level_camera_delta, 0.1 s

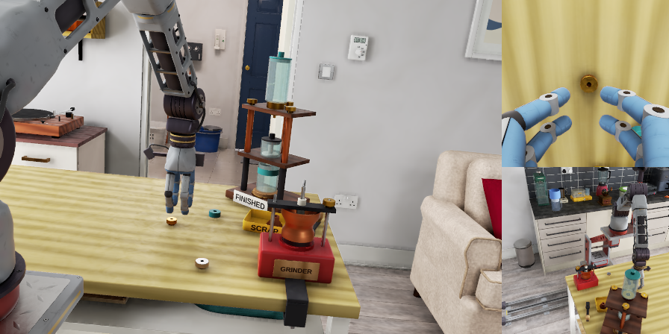R -138 397 1046, 1 100 0, 2 0 100, 33, tips 18 -24 147, 18 25 146, -18 24 146, -18 -25 147. Base. Camera 454, 3 26 96, 100 -10 0

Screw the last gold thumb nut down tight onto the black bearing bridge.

R500511501500500500500t500500500i500500500m500500500r500500500 B500500500
